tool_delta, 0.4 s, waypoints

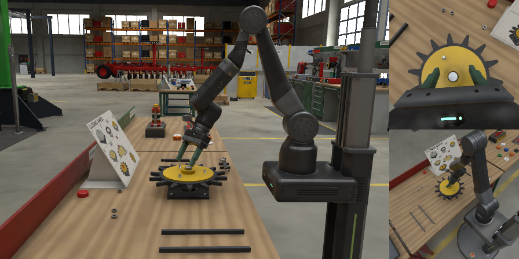R -32 380 1285, -43 83 -35, -64 -1 77, 72. Base. Camera 510, 0 19 98, 100 -1 0

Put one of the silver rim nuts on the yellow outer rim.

R548537527526483453463 B500500500
